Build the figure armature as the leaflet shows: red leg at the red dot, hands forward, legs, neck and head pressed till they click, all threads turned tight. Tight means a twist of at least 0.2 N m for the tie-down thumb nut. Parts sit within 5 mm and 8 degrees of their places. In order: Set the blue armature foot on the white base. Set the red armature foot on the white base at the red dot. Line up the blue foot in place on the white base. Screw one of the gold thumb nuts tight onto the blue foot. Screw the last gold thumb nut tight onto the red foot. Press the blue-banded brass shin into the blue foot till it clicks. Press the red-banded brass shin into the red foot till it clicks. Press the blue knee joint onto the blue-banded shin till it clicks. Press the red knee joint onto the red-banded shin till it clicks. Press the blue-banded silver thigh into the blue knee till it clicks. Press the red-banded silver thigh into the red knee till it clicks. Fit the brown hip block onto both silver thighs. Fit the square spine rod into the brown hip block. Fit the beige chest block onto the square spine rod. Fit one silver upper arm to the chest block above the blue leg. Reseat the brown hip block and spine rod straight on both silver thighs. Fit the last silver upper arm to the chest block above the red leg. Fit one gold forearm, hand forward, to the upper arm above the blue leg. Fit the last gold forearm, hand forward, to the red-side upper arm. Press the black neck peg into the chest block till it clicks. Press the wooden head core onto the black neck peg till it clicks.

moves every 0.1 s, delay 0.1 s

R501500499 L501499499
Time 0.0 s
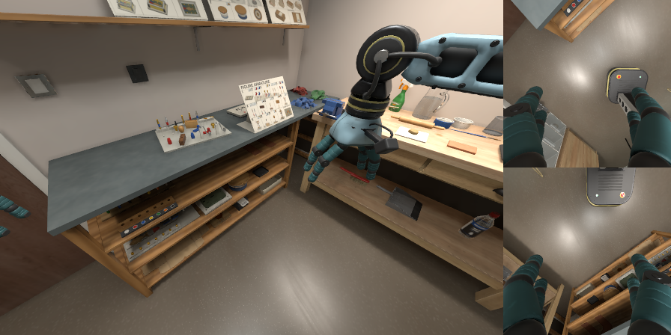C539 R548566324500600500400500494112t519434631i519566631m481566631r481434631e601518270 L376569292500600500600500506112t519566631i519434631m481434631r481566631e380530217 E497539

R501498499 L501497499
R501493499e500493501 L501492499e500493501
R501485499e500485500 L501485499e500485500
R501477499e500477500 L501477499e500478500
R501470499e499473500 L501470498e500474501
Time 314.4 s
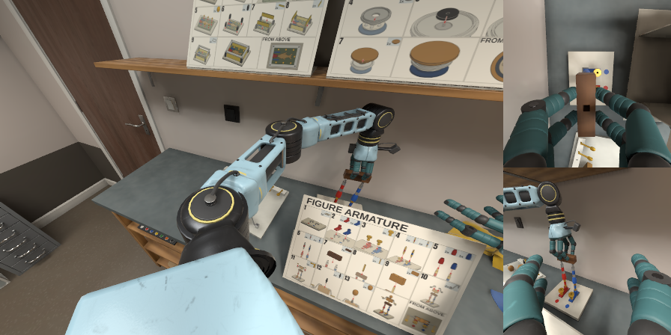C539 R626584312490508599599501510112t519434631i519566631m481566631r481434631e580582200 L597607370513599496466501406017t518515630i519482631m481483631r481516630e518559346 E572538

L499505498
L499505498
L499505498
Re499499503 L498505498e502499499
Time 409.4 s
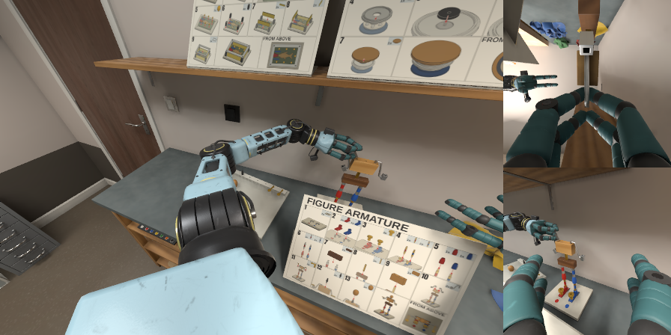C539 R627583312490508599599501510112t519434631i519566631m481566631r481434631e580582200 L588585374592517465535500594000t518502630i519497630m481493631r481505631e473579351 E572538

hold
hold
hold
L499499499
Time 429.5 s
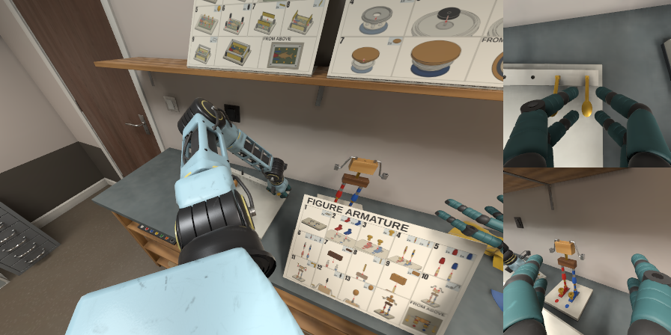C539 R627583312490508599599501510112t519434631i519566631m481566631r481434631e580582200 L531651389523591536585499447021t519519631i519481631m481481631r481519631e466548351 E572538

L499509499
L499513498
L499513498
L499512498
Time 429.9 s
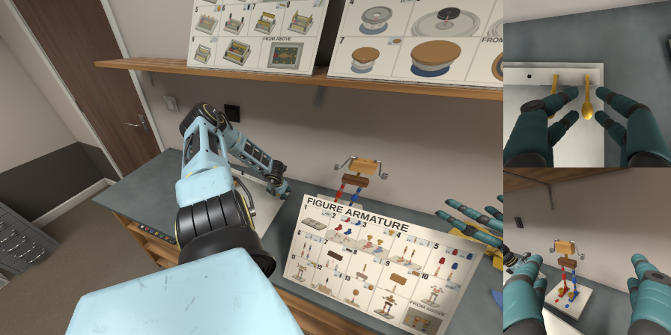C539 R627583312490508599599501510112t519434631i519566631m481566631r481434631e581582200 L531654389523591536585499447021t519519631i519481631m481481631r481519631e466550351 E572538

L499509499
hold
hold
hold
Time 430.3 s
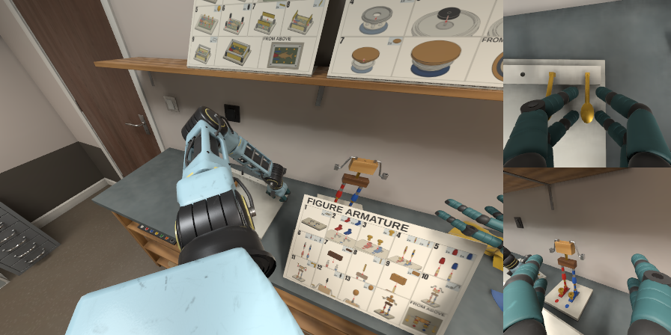C539 R627583312490508599599501510112t519434631i519566631m481566631r481434631e581582200 L531658389523591536585499447021t519519631i519481631m481481631r481519631e467554352 E572538

hold
L499499498501500500500t500495500i500505500m500504500r500496500
hold
Lt500495500i500505500m500504500r500496500
Lt500495500i500505500m500504500r500496500
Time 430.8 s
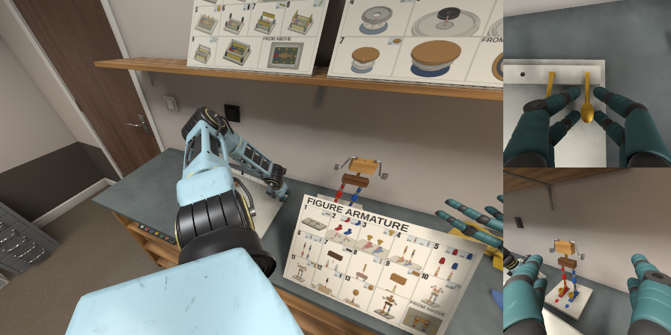C539 R627583312490508599599501510112t519434631i519566631m481566631r481434631e581582200 L531658389523590536585500447014t519515631i519485631m481484631r481516631e467554352 E572538

Lt500495500i500505500m500504500r500496500
Lt500495500i500505500m500504500r500496500
Lt500495500i500505500m500504500r500496500
Li500505500m500504500r500496500
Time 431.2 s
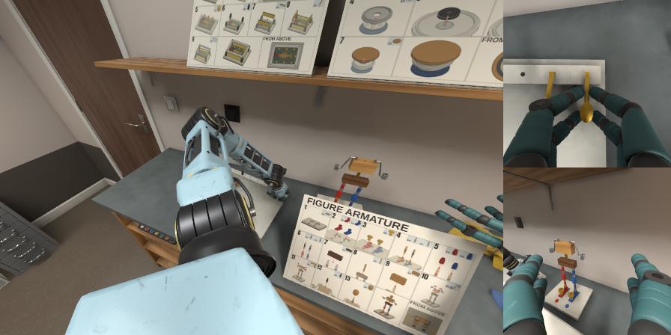C539 R627583312490508599599501510112t519434631i519566631m481566631r481434631e580582200 L531658389523590536585500447004t519510631i519489631m481488631r481512631e467554352 E572538

Lt500500499i500500499m500504500r500496500
Lt500501499i500500499m500504500r500496500
Lm500504500r500496500
Li500502499r500498500
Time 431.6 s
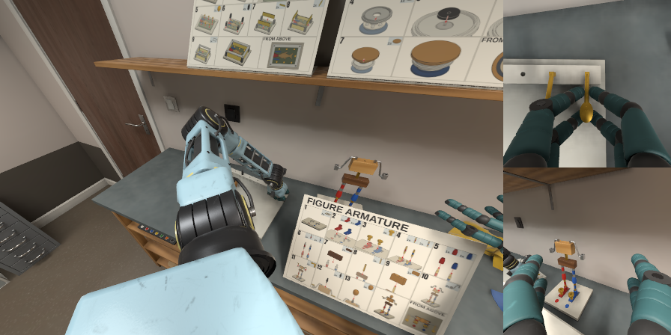C539 R627583312490508599599501510112t519434631i519566631m481566631r481434631e581582201 L531658389523590536585500447005t519510631i519489631m481492631r481508631e467554352 E572538

Lt500496499i500507498m500504498r500496498
L499499498t500492497i500512495m500510495r500490495
Lt500490496i500515493m500513493r500487493
hold
Li500515493
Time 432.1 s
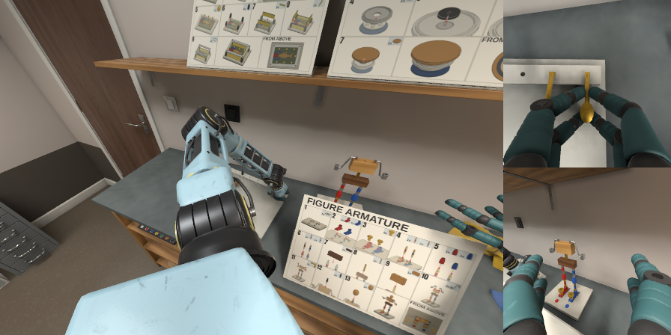C539 R627583312490508599599501510112t519434631i519566631m481566631r481434631e580582200 L531658389523590536585500447001t519508631i519491631m481494630r481506630e467554352 E572538

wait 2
L499497498i500514494
L499494498
L499490498
L499486498
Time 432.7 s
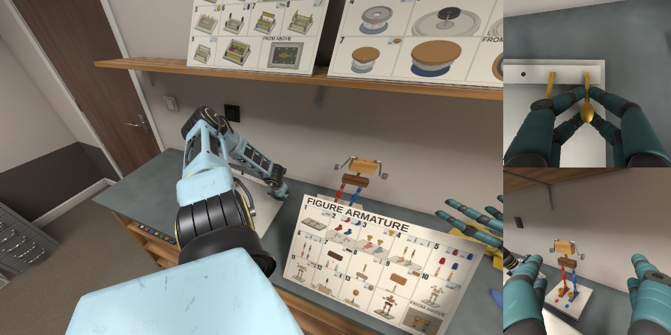C539 R627583312490508599599501510112t519434631i519566631m481566631r481434631e580582200 L531657389523590536585500447001t519508631i519491631m481494630r481506630e467553351 E572538

L499485499
L499485499
L500488499
L500490499
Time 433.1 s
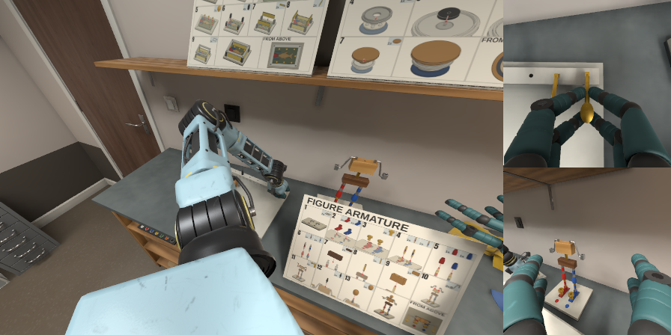C539 R627583312490508599599501510112t519434631i519566631m481566631r481434631e581582200 L531652389523590536585500447001t519508631i519491631m481494630r481506630e466549351 E572538

hold
hold
L499498499
hold
hold
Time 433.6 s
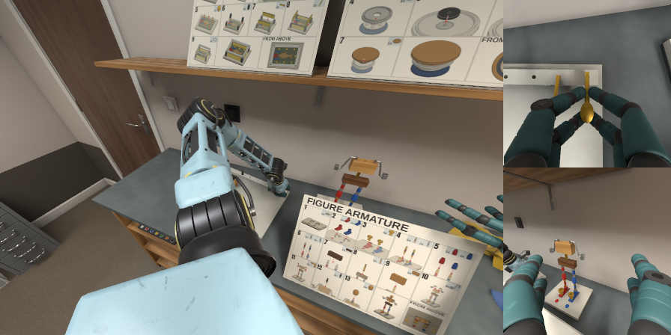C539 R627583312490508599599501510112t519434631i519566631m481566631r481434631e580582200 L531651389523590536585500447001t519508631i519491631m481494630r481506630e466548351 E572538

hold
L501492497
L503484495
L509474490500499500500
L516467483500498501500
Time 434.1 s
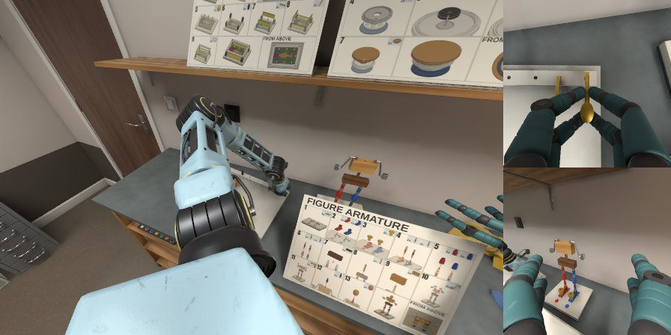C539 R627583312490508599599501510112t519434631i519566631m481566631r481434631e580582200 L532648388523590537585500447001t519508631i519491631m481494630r481506630e466546350 E572538

L524462475500498501500
L531460469499497501500
L536459465499497501500
L539460462499497501500
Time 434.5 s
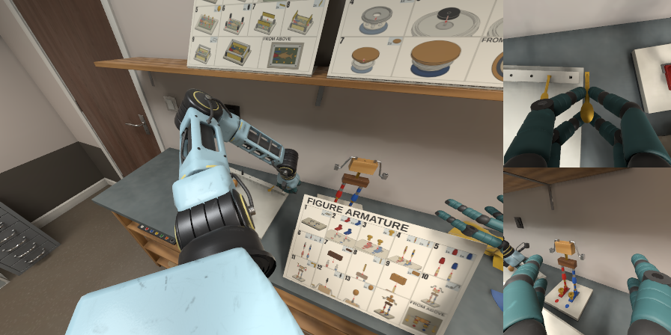C538 R627583312490508599599501510112t519434631i519566631m481566631r481434631e581582201 L541635381521591537587501450001t519508631i519491631m481494630r481506630e465543349 E572538

L541461460499497500500
L542461460499496500500
L542461461499496500500e530585508
L542462461499496501500e548591501
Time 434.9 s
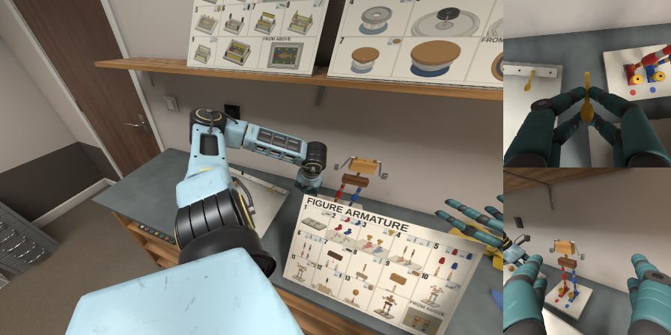C538 R627583312490508599599501510112t519434631i519566631m481566631r481434631e580582201 L555622368519591537588501453001t519508631i519491631m481494630r481506630e468554352 E572538

L544462461500496501500
L546462459500496501500e575553489
L548463459500496501500e577523488
L549463459500497501500e575499487
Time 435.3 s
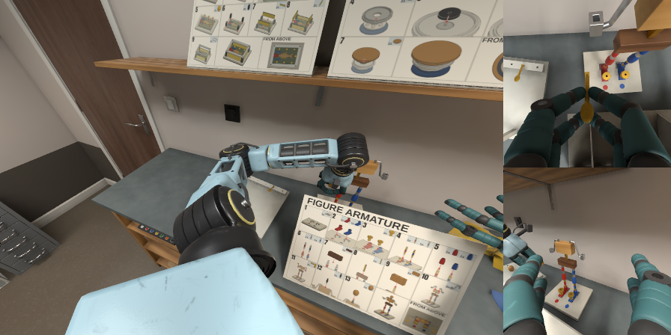C539 R627583312490508599599501510112t519434631i519566631m481566631r481434631e580582200 L570609355516592536591501458001t519508631i519491631m481494630r481506630e486580351 E572538

L551463462501497501500e570482486
L552465465501497500500e566472483
L555471473501496500500e560466480
L557477482500497500500e554463477
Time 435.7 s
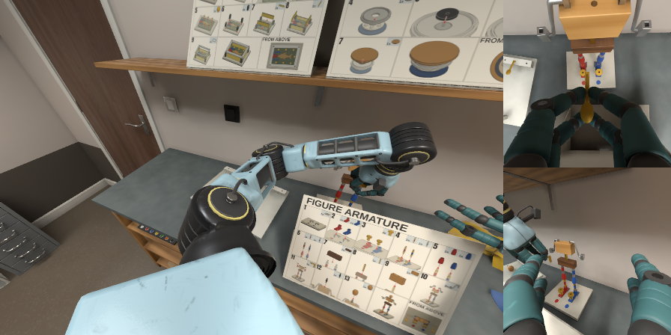C538 R626584312490508599599501510112t519434631i519566631m481566631r481434631e580582201 L587598343513592537592503462001t519508631i519491631m481494630r481506630e511577347 E572538

L554483497500497499500e544466477
L548488511
L538493523500499498500
L529497529
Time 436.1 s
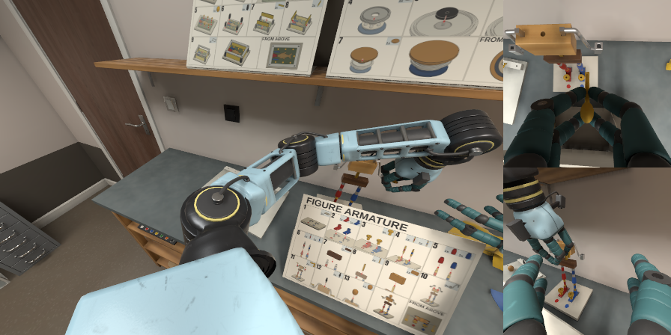C538 R626583313490508599599501510112t519434631i519566631m481566631r481434631e580582201 L605592343510592537594503465001t519508631i519491631m481494630r481506630e527565340 E572538

L519499528
L512500522
L506501513501500499500
hold
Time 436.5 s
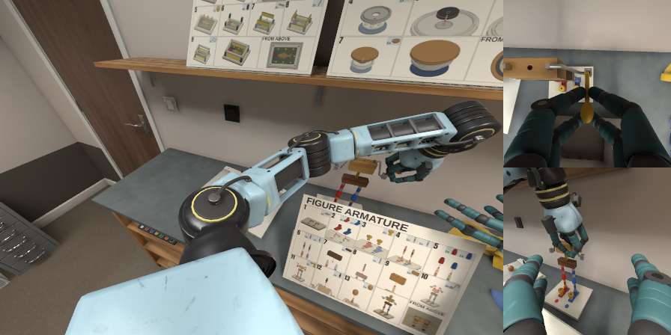C539 R626583313490508599599501510112t519434631i519566631m481566631r481434631e580582200 L612591352511592537594503465001t519508631i519491631m481494630r481506630e532562335 E572538

hold
hold
hold
hold
hold
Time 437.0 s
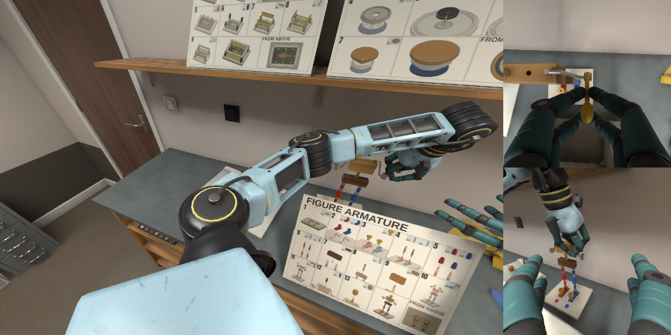C538 R626583313490508599599501510112t519434631i519566631m481566631r481434631e580582200 L613592353511592537594503466001t519508631i519491631m481494630r481506630e532562335 E572538

L499499499
L499500499499500501500
L500502500499501502500
L500504500498501502500
L500504499
hold
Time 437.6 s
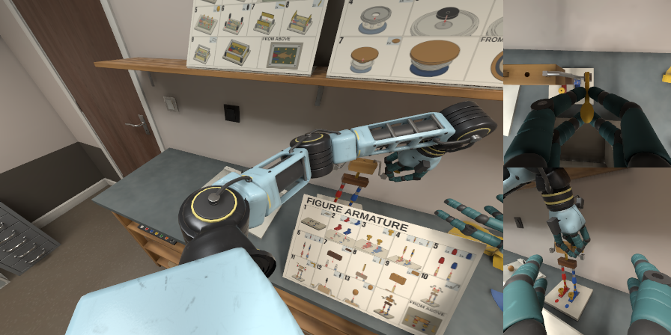C538 R626583313490508599599501510112t519434631i519566631m481566631r481434631e580582201 L613592353510593536594504465001t519508631i519491631m481494630r481506630e533562334 E572538

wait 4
L498499498
hold
hold
hold
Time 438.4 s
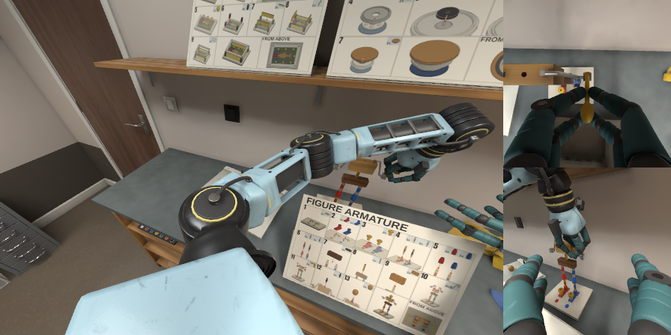C538 R626583313490508599599501510112t519434631i519566631m481566631r481434631e580582201 L613593353509593535594504465001t519508631i519491631m481494630r481506630e533562334 E572538

L498499498501500501500
hold
L498500498501500501500
L499502498
L499504498
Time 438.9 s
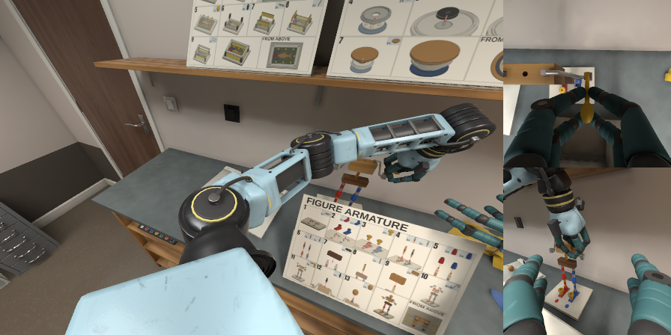C538 R626583313490508599599501510112t519434631i519566631m481566631r481434631e580582201 L613593353508593536594505465001t519508631i519491631m481494630r481506630e533562334 E572538

L499505498
hold
hold
L498500498
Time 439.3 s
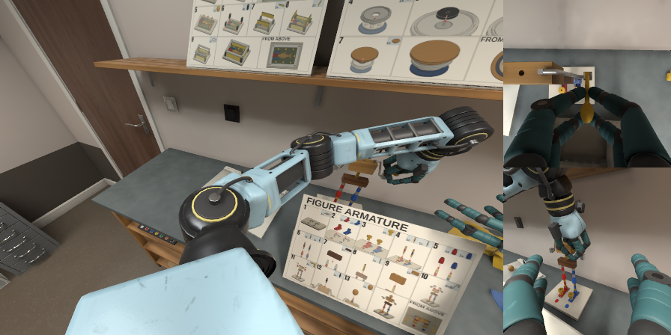C538 R626583313490508599599501510112t519434631i519566631m481566631r481434631e580582200 L613595353508593536593505465001t519508631i519491631m481494630r481506630e533562334 E572538

hold
hold
hold
L499496499
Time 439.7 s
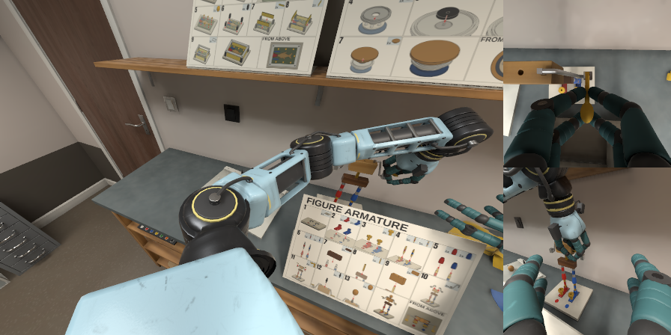C538 R626583313490508599599501510112t519434631i519566631m481566631r481434631e580582201 L613595353508593536593505465001t519508631i519491631m481494630r481506630e533563334 E572538

L499493499
L499491498
L499491498
L499493498
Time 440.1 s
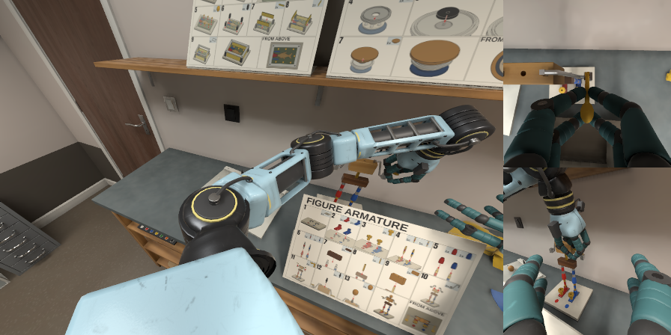C538 R626583313490508599599501510112t519434631i519566631m481566631r481434631e580582200 L613594353508593536594505465001t519508631i519491631m481494630r481506630e533562334 E572538

hold
hold
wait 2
L498499498501500500500
L498500499
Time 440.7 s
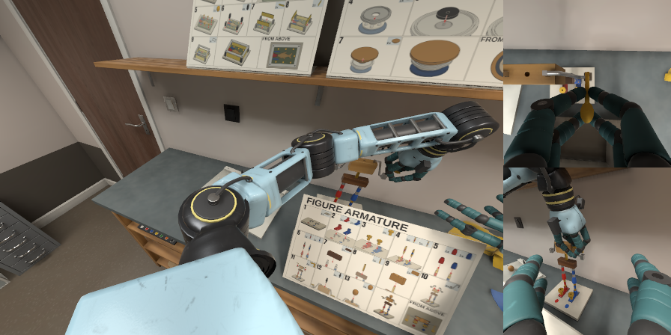C538 R626583313490508599599501510112t519434631i519566631m481566631r481434631e580582200 L613592353508593536594505465001t519508631i519491631m481494630r481506630e534561333 E572538

L498502499
L499503499
L499504498
L499504498
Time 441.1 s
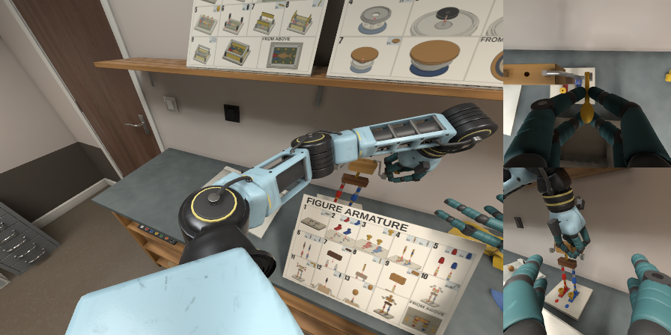C538 R626583313490508599599501510112t519434631i519566631m481566631r481434631e580582201 L613593353508593537593506465001t519508631i519491631m481494630r481506630e534562334 E572538

L498504498
L498504499
hold
hold
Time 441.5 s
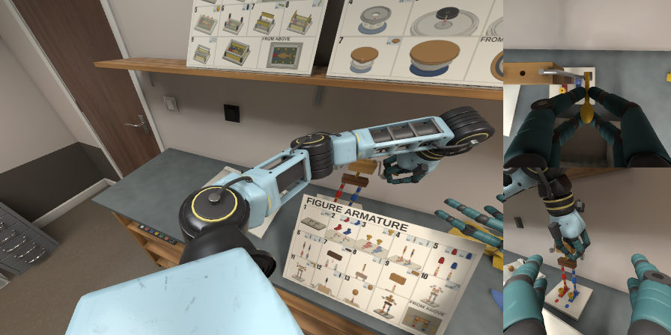C538 R626583313490508599599501510112t519434631i519566631m481566631r481434631e580582201 L613595353508593537593506465001t519508631i519491631m481494630r481506630e533562334 E572538

hold
hold
L499497498
L499494498
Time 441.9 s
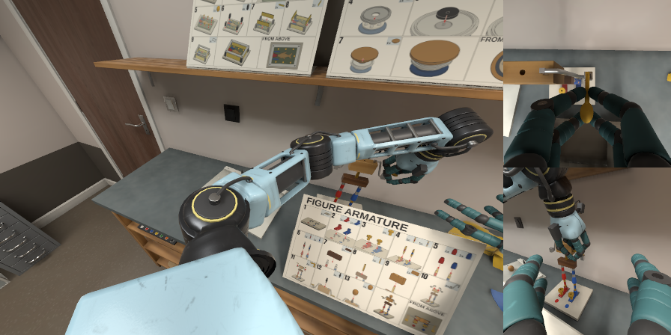C538 R626583313490508599599501510112t519434631i519566631m481566631r481434631e580582201 L613595353508593537593506465001t519508631i519491631m481494630r481506630e533563334 E572538

L499492498
L499492498
L498494498
hold
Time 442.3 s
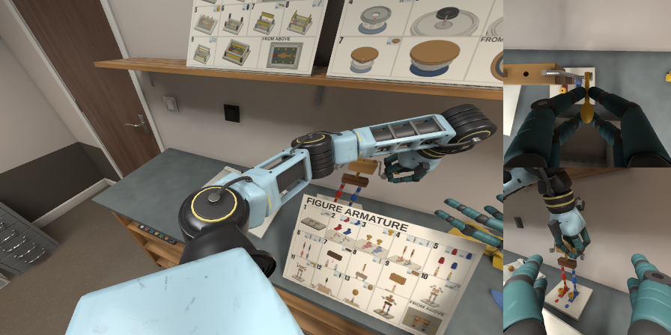C538 R626583313490508599599501510112t519434631i519566631m481566631r481434631e580582201 L613593353508593537594506465001t519508631i519491631m481494630r481506630e534562334 E572538

hold
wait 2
L500499499499501501500
L500499499499501502500
L500501499499501502500
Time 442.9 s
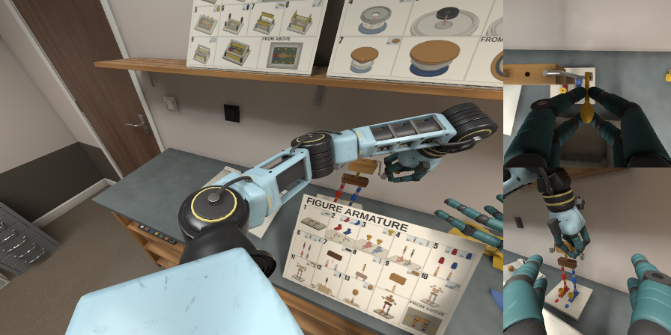C538 R626583313490508599599501510112t519434631i519566631m481566631r481434631e580582200 L613593353508593536593506465001t519508631i519491631m481494630r481506630e534561334 E572538

L499504498
L499505498
L499506498
hold
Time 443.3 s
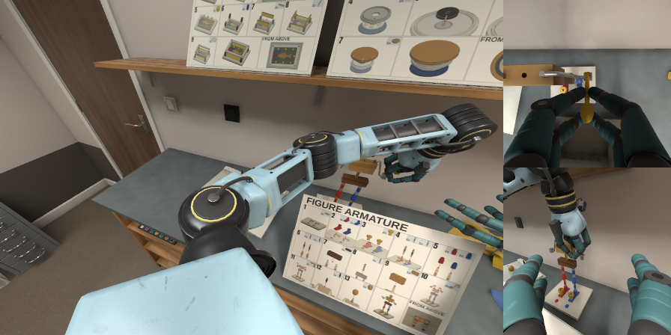C538 R626583313490508599599501510112t519434631i519566631m481566631r481434631e580582201 L613594354507593535593507464001t519508631i519491631m481494630r481506630e534561333 E572538

hold
Lt499491496i501515493
hold
hold
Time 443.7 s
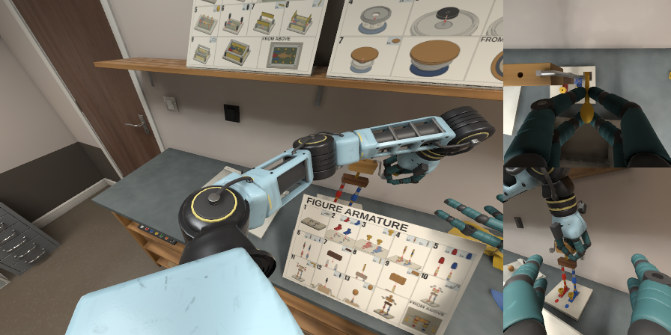C538 R626583313490508599599501510112t519434631i519566631m481566631r481434631e580582200 L613595353507593535593507464001t519508631i519491631m481494630r481506630e534562333 E572538

hold
L498500499499500500500
L498501498497499499500
L498503498496498499500
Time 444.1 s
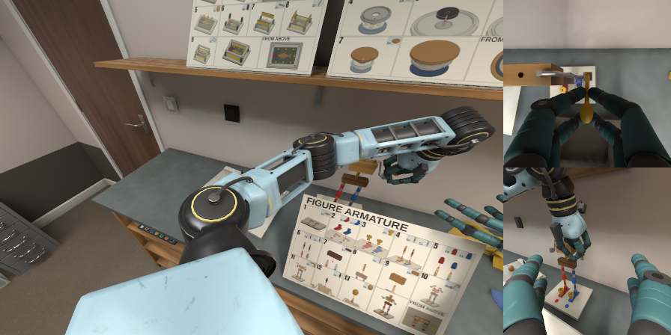C538 R626583313490508599599501510112t519434631i519566631m481566631r481434631e580582201 L613595354507593535593507464001t518508631i519491631m481494630r481506630e534562333 E572538

L498504498
L498505499
L499506499500500499500
hold
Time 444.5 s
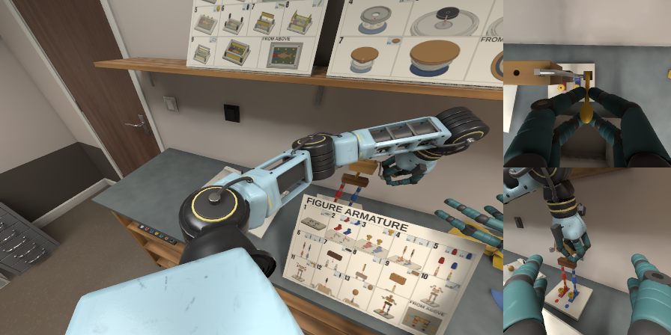C538 R626583313490508599599501510112t519434631i519566631m481566631r481434631e580582200 L613597353507595532594505465001t518508631i519491631m481494630r481506630e534563333 E572538

L499502498
hold
L498500498
hold
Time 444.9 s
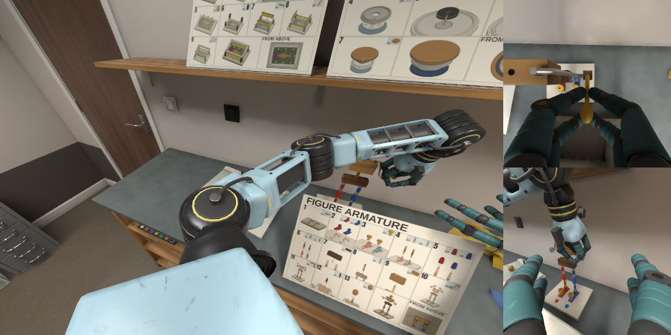C538 R626583313490508599599501510112t519434631i519566631m481566631r481434631e580582200 L613598353507594532594504465001t518508631i519491631m481494630r481506630e534563333 E572538

hold
Lt500493498i500511495m500509496r500491496
Lt500498500i500504499m500503499r500497499
Lt500501500i500499500m500499500r500501500
Lt500503500i500497500m500497500r500503500
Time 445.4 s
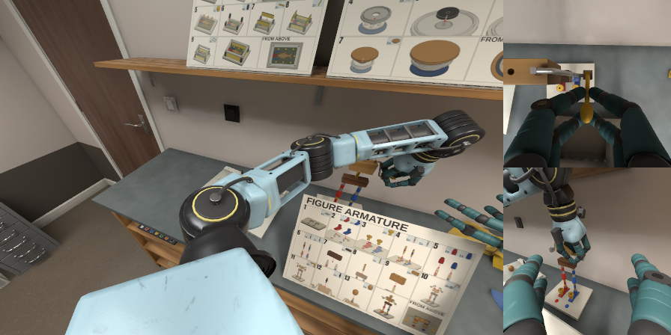C538 R626583313490508599599501510112t519434631i519566631m481566631r481434631e580582200 L613598353507594532594504465002t518509631i519491631m481494630r481506630e533563334 E572538

Lt500505500i500495500m500495500r500505500
Lt500513499i500488499m500488500r500512500
Lt500510500i500490500m500488501r500512501
hold
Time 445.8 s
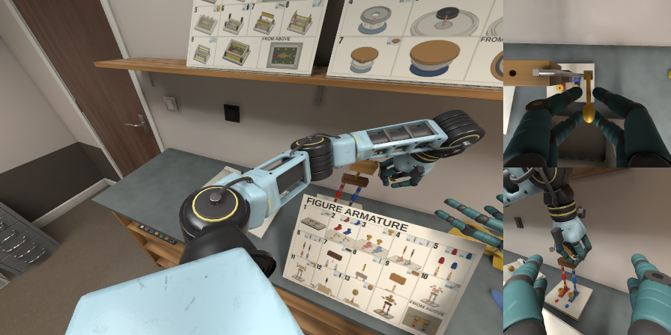C538 R626583313490508599599501510112t519434631i519566631m481566631r481434631e580582201 L613598353507594532594504465017t518517631i519484631m481487631r481513631e533563334 E572538

Lt500501500m500495500
Li500499500r500503500
hold
Lm500499500
L499497498
L498491494
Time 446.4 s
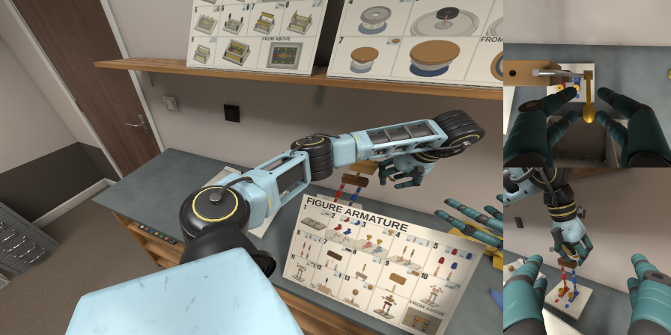C538 R626583313490508599599501510112t519434631i519566631m481566631r481434631e580582201 L613598353507594532594504465026t518521631i519479631m481480631r481521631e533563334 E572538

L496484489
L491477483
L484474478
L470479476500501500500
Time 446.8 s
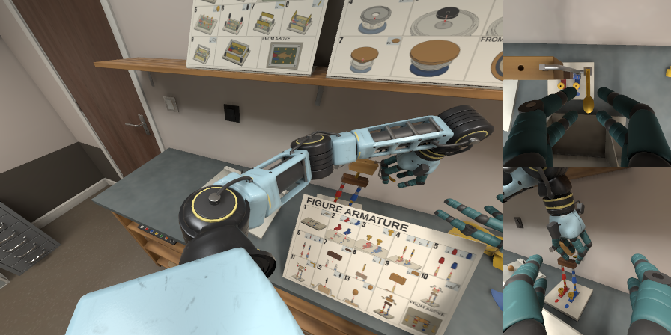C538 R626583313490508599599501510112t519434631i519566631m481566631r481434631e580582200 L612594351508594532594504465026t518521631i519479631m481479631r481521631e533562334 E572538

L455488476500501500500e467497528
L439499485501502499500e450493538
L429507496500503500500e439494539
L426517510500503500500e430500534
